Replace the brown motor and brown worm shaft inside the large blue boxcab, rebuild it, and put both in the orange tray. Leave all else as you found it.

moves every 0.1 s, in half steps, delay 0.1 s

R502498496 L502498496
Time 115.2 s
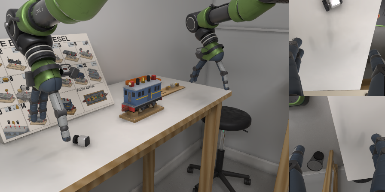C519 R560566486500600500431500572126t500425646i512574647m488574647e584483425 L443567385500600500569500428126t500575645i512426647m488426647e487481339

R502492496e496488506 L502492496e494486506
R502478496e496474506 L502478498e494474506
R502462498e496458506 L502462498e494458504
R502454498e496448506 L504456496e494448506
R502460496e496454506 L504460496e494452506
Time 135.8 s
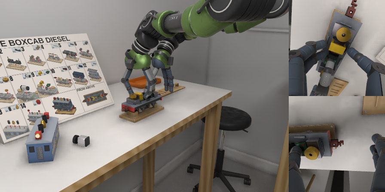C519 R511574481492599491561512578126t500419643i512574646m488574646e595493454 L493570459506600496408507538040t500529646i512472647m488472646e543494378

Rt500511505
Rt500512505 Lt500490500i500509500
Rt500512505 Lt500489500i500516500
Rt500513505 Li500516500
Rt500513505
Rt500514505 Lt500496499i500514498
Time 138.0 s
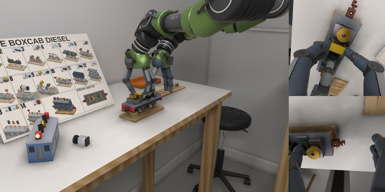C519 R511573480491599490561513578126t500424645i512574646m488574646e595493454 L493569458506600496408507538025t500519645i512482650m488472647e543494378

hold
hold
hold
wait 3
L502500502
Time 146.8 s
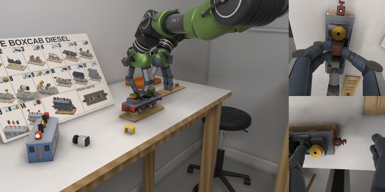C519 R511572480492599491561512578126t500430647i512574646m488574646e595493454 L494568458503600498422503563013t500515644i512485646m488486647e545496373

R511436507t500508502 L502492498
R530428534t500495498 L502464498
R556442564t500490497 L508436499500502500500
R578470591500502500500t500487496 L535430512500504498500
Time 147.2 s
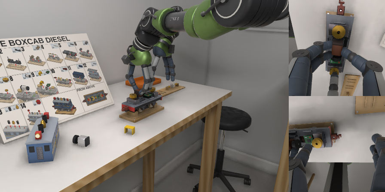C519 R514562484494600493562509578120t500437650i512574646m488574646e598495452 L494565459503600498422503563013t500515644i512485646m488486647e545496372

R587494606t500490496 L572448527498508498500
R592510612 L603488539498508496500
R590516610498500500500 L619526546498510496500
R581514597 L625552548498510496500
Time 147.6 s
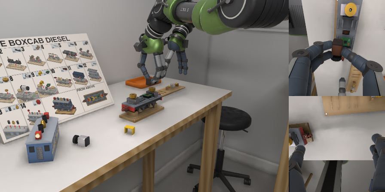C519 R529561502493599492562510578126t500426646i512574646m488574646e603495457 L507558463504600497425505566013t500515644i512485646m488486647e548496372

R565510578t500499500 L623564548498510496500
R541504547 L601580539500508496500t500467480i500530483m500531483
L574594525500506496500
R504500502 L541588511
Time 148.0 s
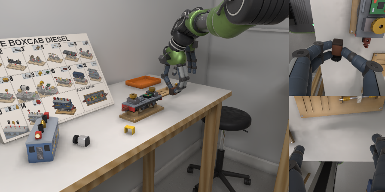C519 R540563515493599491562511577126t500425645i512574646m488574646e604493464 L527571471506600495429507570013t500515644i512485646m488486646e552495378

L518570503500504498500
L504544498
L500528496
L500512498502500500500
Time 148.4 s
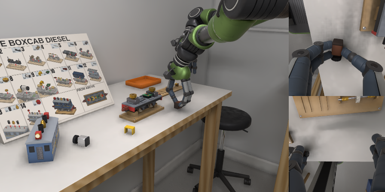C519 R540563515493599492562511578126t500425645i512574646m488574646e604493464 L531583472507600494430509571013t500515644i512485646m488486646e552493383

L500504498
hold
hold
hold
hold
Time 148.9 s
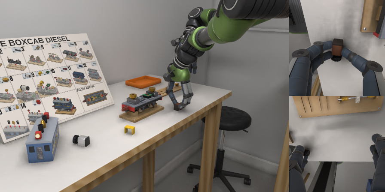C519 R540563515493599492562511578126t500425645i512574646m488574646e604493464 L531584472507600495430508571013t500515644i512485646m488486646e552492384

hold
R500498496 L500498496
R500498494
hold
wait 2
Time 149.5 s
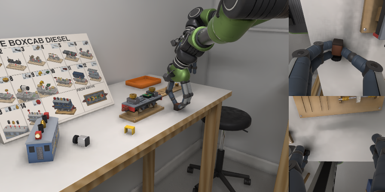C519 R540563515493599492562511578126t500425645i512574646m488574646e604493464 L530584472507600495430508571013t500515644i512485646m488486646e552493384

L500500496t500474487i500524488m500524488
Lt500491497i500509497m500509497
Lt500501500i500499500m500499500
Lt500502500i500498500m500498500
L502496498t500503500i500497500m500497500
L502490498t500503500i500496500m500496500
L502464498t500507501i500493500m500492500
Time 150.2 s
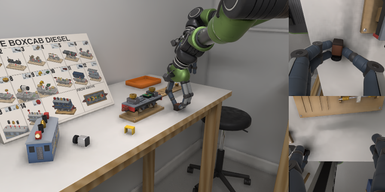C519 R540563515493599492562511578126t500425645i512574646m488574646e604493464 L530584472507600495430508571018t500518645i512483647m488483647e552493384

L500434496500498500500
L491402493500494500500t500504501m500496500
R497498492 L477388484500490502500
R480498471 L444406470502486502500
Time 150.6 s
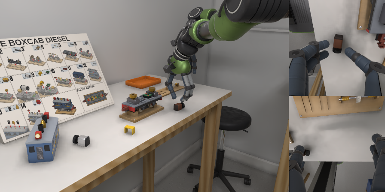C519 R540563515493599492562511578126t500425645i512574646m488574646e604493464 L530574472507600495429508570031t500525645i512477647m488476647e553494380

R458500445 L411440452500484502500
R432500412 L384472440500482502500
R417502393 L375486434500482504500
R408502382 L373494434500482504500
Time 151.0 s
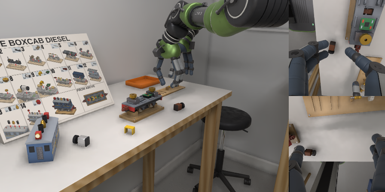C519 R534563507493599492562511578126t500425645i512574646m488574646e603494460 L516561466506600497423507563032t500525646i512476647m488476647e550496373

R410502382 L379496436500482504500
R421500393 L394504445500486504500
R436500414 L417514455500490504500
R460500447 L452514473
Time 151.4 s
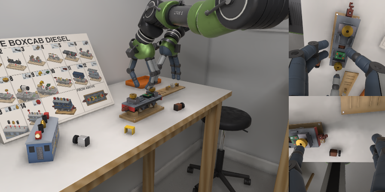C519 R517564487494599492562510578126t500425645i512574646m488574646e600495454 L494561455505600498417505555032t500525646i512476647m488476647e546497370

L479508487
hold
hold
hold
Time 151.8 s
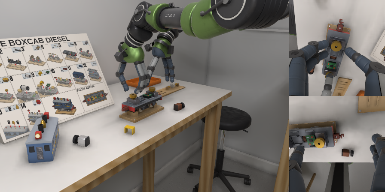C519 R512564481493599492562510578126t500425645i512574646m488574646e598495452 L488563452504600498415504553032t500525646i512476647m488476647e545497369

hold
hold
hold
hold
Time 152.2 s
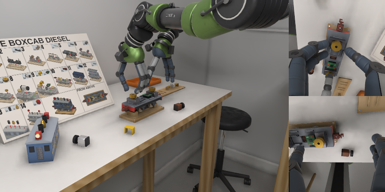C519 R512564481493599492562511578126t500425645i512574646m488574646e598495452 L488563452504600498415504553032t500525646i512476647m488476647e545497369

R504520500 L504512500t500497499i500502499m500503499
R504540502 L504524500t500493498i500505499m500506499
R504546502 L504528500500498500500t500497499i500502499m500503499
R502536502 L502522500t500494498i500505499m500505499
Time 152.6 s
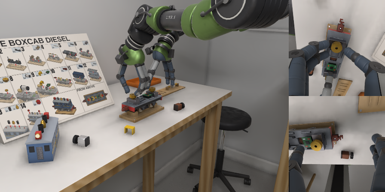C519 R512567481493599492562511578126t500425645i512574646m488574646e597494453 L488565452504600498415504553028t500522645i512477646m488478646e545497370

R500522500502500500500 Lt500503501i500499500m500498500
R502514500 Li500499501
R502510500 Lm500497501
R504512500
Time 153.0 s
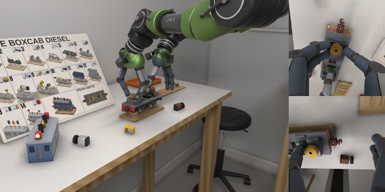C519 R512572482493599492562510578126t500424645i512574646m488574646e596494454 L488568452504600498415504552026t500522645i512479646m488479646e544496370

R506514500
R506516500t500503501
Rt500504502
hold
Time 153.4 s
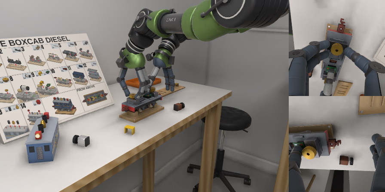C519 R512573482492599491562512577126t500421643i512574646m488574646e596493454 L488568452504600498415504552028t500523645i512478647m488478647e544496370

Rt500507503
Rt500508504
Rt500509504
Rt500509504 Lt500496500i500504500m500505500
Rt500510504 Li500505500
Lt500496500i500505500m500505500
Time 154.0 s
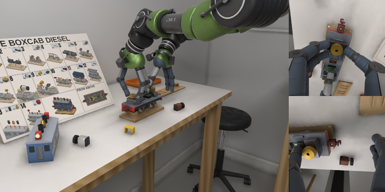C519 R512573482491599490562513577126t500422644i512574646m488574646e596493455 L488568452504600498415504552027t500523645i512479647m488479647e544496370

Rt500510504 Lt500499500i500501500m500501500
Rt500511504 Lt500492497i500506498m500506498
Lt500484493i500512495m500512495
Rt500511504 Lt500478490i500516493m500517493
